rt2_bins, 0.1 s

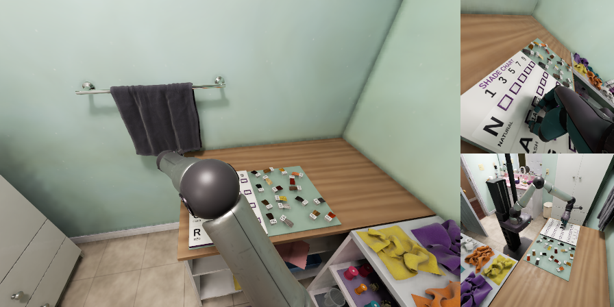R 529 209 45, 0 0 -100, 7 -100 0, 9, tips 15 30 124, 16 63 124, 6 45 63, -10 43 56, -22 42 51. Base. Camera 28 149 639, 79 -6 -61, -7 -100 0

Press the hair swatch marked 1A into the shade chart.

0 128 128 128 128 128 128 255 128 128 128 128 128 128 128 128 128 128 128 128 128 128 128 128 128 128
